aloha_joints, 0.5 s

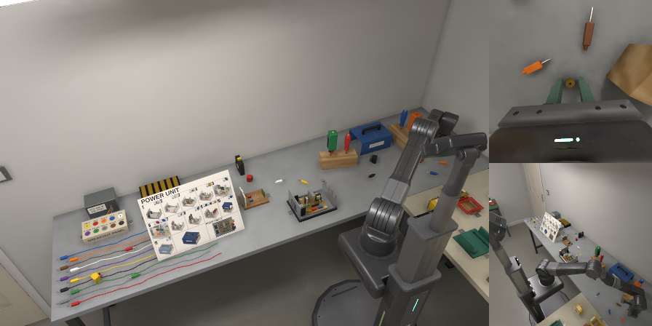R joints 54 76 28 5 76 2, 460 -628 20, 7 5 -100, 84 54 9, 30. Torso joints 503. Base. Camera -722 775 1470, 71 -20 -67, -34 -94 -8
[0.943, 1.323, 0.493, 0.091, 1.322, 0.037, 0.27, 0.503, 0.000, 0.000, 0.000]

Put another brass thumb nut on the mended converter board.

[0.943, 1.327, 0.486, 0.090, 1.327, 0.037, 0.00, 0.502, 0.000, 0.000, 0.000]
